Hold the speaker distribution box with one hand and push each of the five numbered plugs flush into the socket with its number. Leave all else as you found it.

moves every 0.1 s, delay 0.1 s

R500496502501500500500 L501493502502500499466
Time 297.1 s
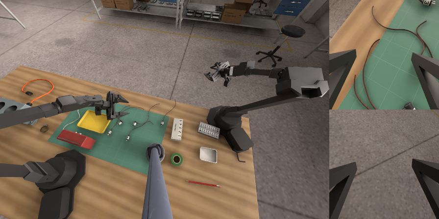C560 R576639404458561567566470569066 L449642331567571523518514403066

R497495498501498500500 L502491503504502499500
R492493490502496500500 L504488504508507500500
R482493477502490499500 L504487504513514502500
R471496461501484499500 L504488504518521505500
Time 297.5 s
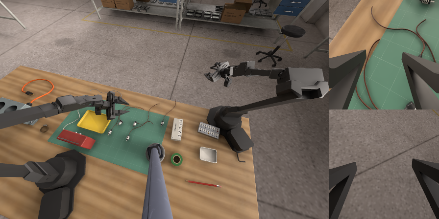C560 R574639402456561566564469571066 L449642331567571522511519403034

R462500446499477497500 L503491504524528508500
R456504433498471495500 L501494503528535510500
R452506424497465493500 L501496502531540511500
R451507419496460491500 L501497501531542510500
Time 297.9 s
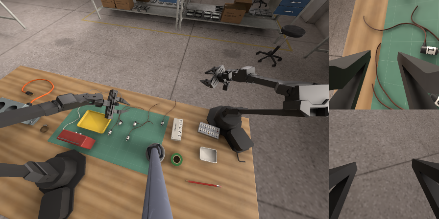C560 R563639386444564553545470584066 L450641330567572518479542412032

R452506421496455489500 L502497500531543510500
R454504425496452486500 L504497499531543509500
R457504429497449484500 L504497499531544508500
R458501433497448483500 L504497499531544508500
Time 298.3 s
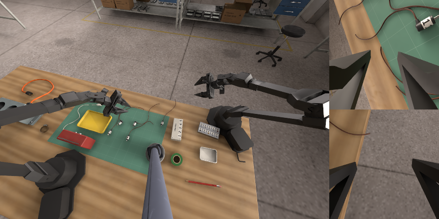C560 R546643357436576513489474596066 L450642329565576510433562459032

R459502435498447481500 L504497498530545507500
R459502435500447480500 L504497498529545507500
R458503435503447479500 L505497498529546506500
R458503434507448480500 L505497498529546505500
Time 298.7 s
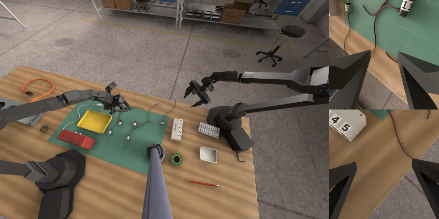C560 R535644338454587481438484577066 L450643328561579504421561512032

R459503436510452482500 L505497498528547504500
R461503439512457485500 L505497497527547504500
R467502449511465489500 L505497497527547503500
R474500461510475493500 L505497497526548503500
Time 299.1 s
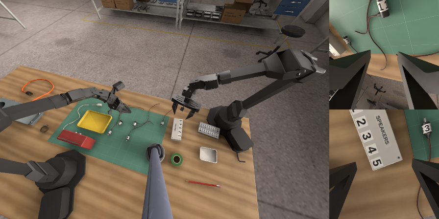C560 R522647315489596474405497530066 L450644326556583496445541573032

R482499476507484497500 L505497496526548502500
R488497488 L504497496525549501500
L504497496524549501500
L504498497523549500500
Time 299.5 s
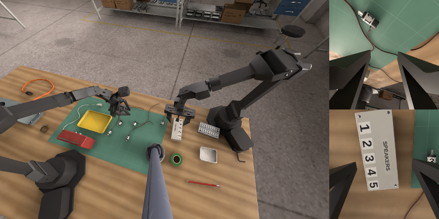C560 R519648309496598479401500516066 L451645324550586490494515599032

L504498497522549500500
L504498496522550500500
L504498496521551499500
L504498497520551499500
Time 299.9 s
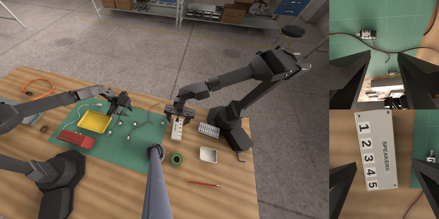C560 R519648309496598479401500516066 L451646323543589485543494590032

L503498497518551498500
L503498498517551498500
L503498497516551498500
L503498497516552498500
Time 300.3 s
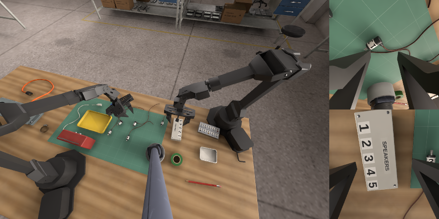C560 R519648309496598479401500516066 L451647321534592480586479547032

L503499497514550497500
L503502496512548497500
L503504497509540498500
L503505499508531498500
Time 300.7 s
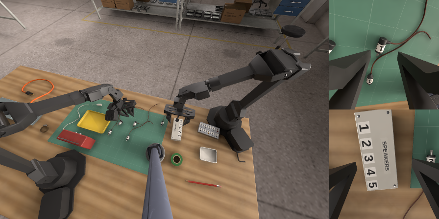C560 R519648309496598479401500516066 L451649319524594477596473490032

L505504500506521498500
L506502502
L506499504503505498500
hold
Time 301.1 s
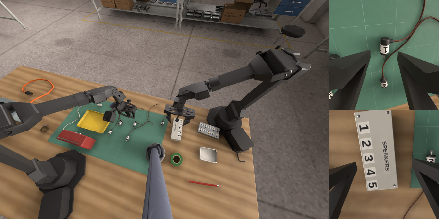C560 R519648309496598479401500516066 L451652318519595476591474467032

hold
hold
R498503499500499501500 L504501499500501499493
R501511499500498501500 L504507495499501499500
R503521498500496501500 L504515490497501500500
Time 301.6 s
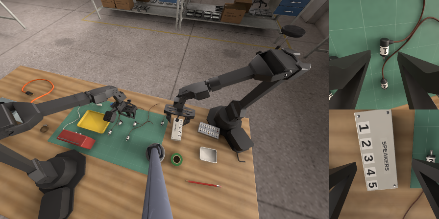C560 R519648309496598479401500516066 L451652318519595476590474466031

R506527496500496501500 L504520486496501500500
R505528495499496500500 L505522487496501500500
R504526495 L506520489
R502521496 L506515493
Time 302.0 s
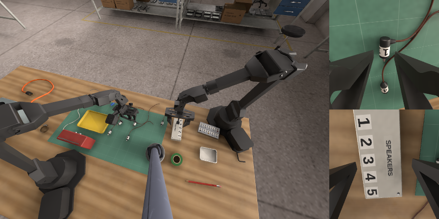C560 R520655309497598479401499512066 L452658315518594472590473466025

R501515496500500501500 L506511496
R500509497 L505507498
L503504499500500500500
hold
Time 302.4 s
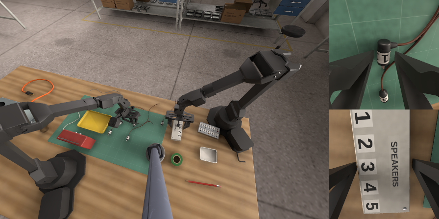C560 R521661308497598479401499511066 L453663314518594471590473467025

hold
hold
R499499499500500501460 L503500499500500499493
R499499499500500501460 L503500499500500499475
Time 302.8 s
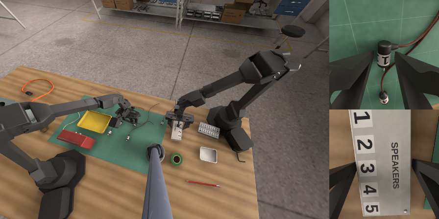C560 R521662308497598479401499511066 L453664314518594471590473467024

R499499499500500501460
R499499499500500500460
R499499499500500500490
R499498499500500501490 L503497500
R497491499500500502490 L504488503502500498500
R494483500500499503500 L504477507503500497500
R492474501501498503500 L502468513504499497500
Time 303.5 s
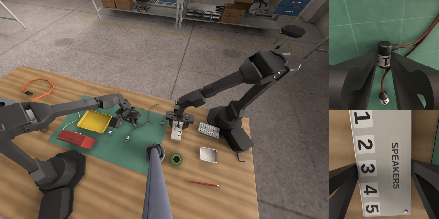C560 R521662308497598479401499511056 L453664314518594471590473467013

R487466503501495504500 L500460522504498497500
R479469506501487503500 L495459535503496498500
R471476509502477501500 L489462546502494499500
R461484514502467499500 L484464557502492499500
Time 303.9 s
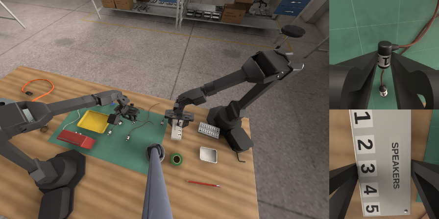C560 R518655308499598480400499502056 L452657319518594472591473468013

R454492518502460498500 L480468564501492499500
R449493520502456498500 L479471568501492499500
R448494522501455499500 L478473569501492499500
R447493522500455499500 L479478564502493499500
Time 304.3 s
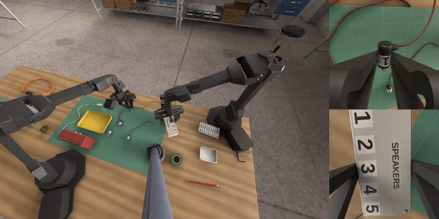C560 R505654314511598484410503457056 L446648338521594473593473476013

R447493522499454499500 L480482556502494500500
R447493522499454499500 L484485544
R447493522499454500500 L488488532502497500500
R446492522499454500500 L493490519
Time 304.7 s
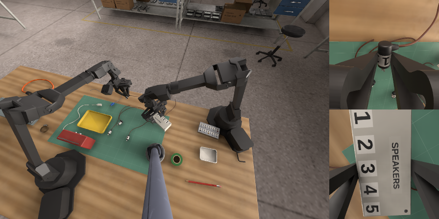C560 R492654319519598490440503420056 L440644354522594475595473482013

R446492522498455501500
R448492522498457501500
R453493521498461502500
R463497518499469502500
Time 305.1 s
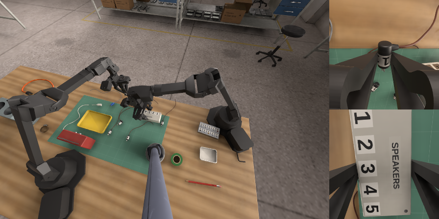C560 R475654326524597498489501401056 L438644358522594475595473483013

R474502513500479503500
R485508508500488502500
R493511504
R496510502
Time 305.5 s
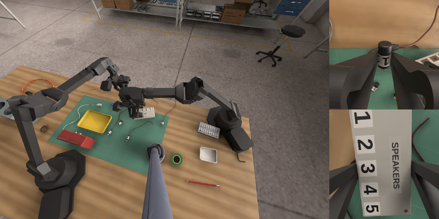C560 R466657330524597504519499402056 L438644358522594475595473483013

R496507502
R498504501
R498502501
hold
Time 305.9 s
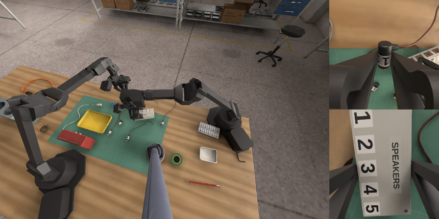C560 R466661330523597504521499402056 L438644358522594475595473483013

hold
R499499501500500500510
R500499501
R498496501500500501500
R496489501500500503500
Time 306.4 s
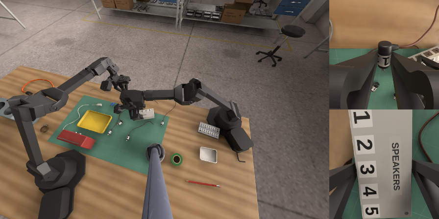C560 R466662330524597504521499402065 L438644358522594475595473483013

R495482501500500507500
R495475500499500512500
R498474501497500520500
R502473502496500527500
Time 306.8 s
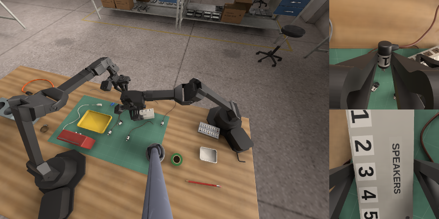C560 R466663330522597504521499402066 L438644358522594475595473483013

R506478504495500531500
R509483505495500532500
R510485504495500532500
R510486504495500532500
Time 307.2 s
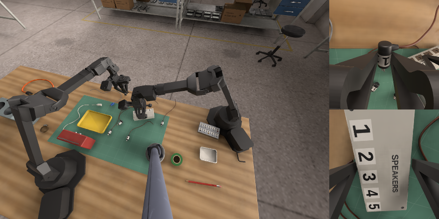C560 R468660330496600499522500402066 L438644358522594475595473483013

R510487503495501532500
R509487503495501532500
R509487503495502530500 L502493503
R507486504495502528500 L504493503
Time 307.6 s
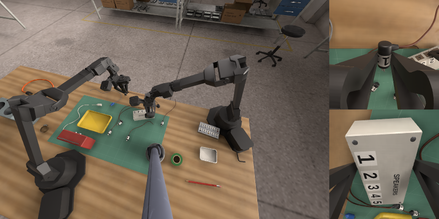C560 R473661331462592492524501403066 L438644358522594475595473483013

R506486505496503523500 L510494504502498499500
R504486505496504519500 L516496505502497498500
R503487504496505516500 L525498506502495498500
R503487503497505514500 L531501507502494498500
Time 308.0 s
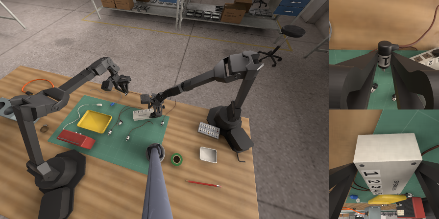C560 R476661332444582488525503403066 L440644358522594476595474485013

R503488503496505513500 L536502507502493499500
R503487503496504512500 L537502506502494499500
R503487502495504512500 L537502505502494498500
R502487502495504513500 L536501503502494498500
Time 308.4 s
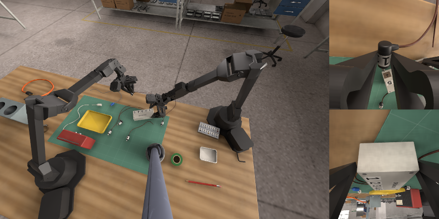C560 R478661332435574487524504403066 L449647360524594478596474492013

R503492502494504514500 L534501502502493498500
R504496502494504514500 L532500501502493498500
R504497503495505514500 L528498501502495498500
R504499504496505512500 L522496500502496498500
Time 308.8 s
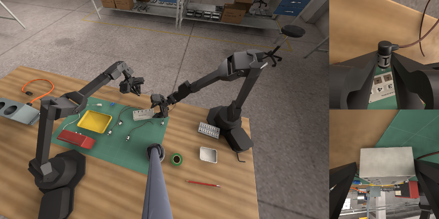C560 R479661332426565485524505403066 L459650360525594479597474500013

R502498503497504509500 L514494501
R501497503
hold
hold
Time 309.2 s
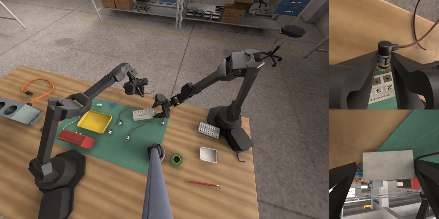C560 R481661332419557486520504402066 L463652360526594480597474503013

R500490499500500504500 L507484499503499497500
R500484497500500506500 L512479495504497497500
R500483496 L518481488504495497500
R498482497500500506460 L525482481505494497500
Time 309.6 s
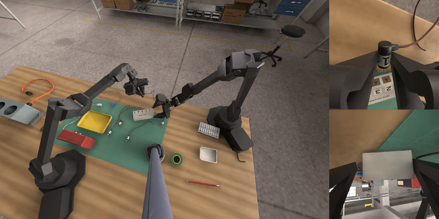C560 R481661332418556486520504402066 L464653360526594480596474504013

R498485498500500505460 L529486476505493497500
R498488499500500504460 L529492474505492498500
R499492500500500502500 L524494477504493498500
R500496500500500500500 L518493481504495497500
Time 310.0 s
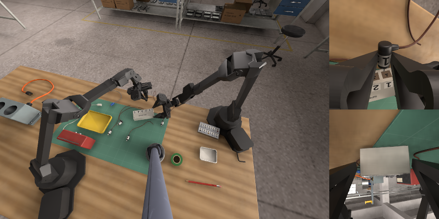C560 R481659332417554486519504402066 L471655353527595483596474512013

R500497501500500500460 L512491487
R500497501500500500490 L508490492504498496500
R499497501500500500490 L506487496
R499497501500501500490 L506485498
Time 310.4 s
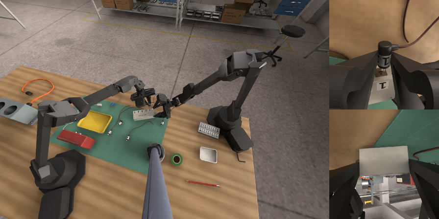C560 R481660331417554485520504402056 L474660347528595485595475516013

hold
hold
hold
hold
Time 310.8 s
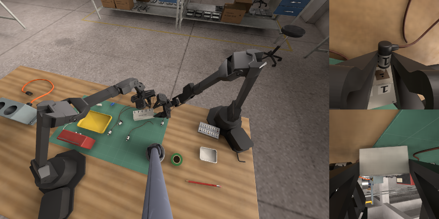C560 R481660331417554486519504402056 L475662346528595485595475516013

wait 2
R499497502 L505478499
R499497503 L505479497503499497500
L506480496
R500497503 L506480495
R501499506501502500500 L508480495
